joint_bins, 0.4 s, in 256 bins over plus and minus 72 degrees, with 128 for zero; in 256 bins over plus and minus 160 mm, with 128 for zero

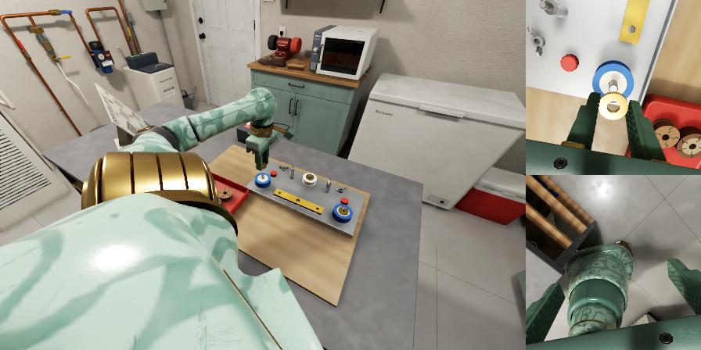R joints 79 46 -80 124 -139 117 -142, 374 -171 163, 0 0 -100, 0 -100 0, 110. L joints -14 67 25 97 111 -120 -18, 327 573 121, 0 -1 -100, -84 -55 0, 29. Torso joints 391. Base. Head 64 42. Camera 85 75 575, 32 66 -68, 90 -44 0

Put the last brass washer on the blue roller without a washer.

128 128 128 128 128 128 128 255 132 123 120 125 118 134 122 2 128 128 128 128 128 128
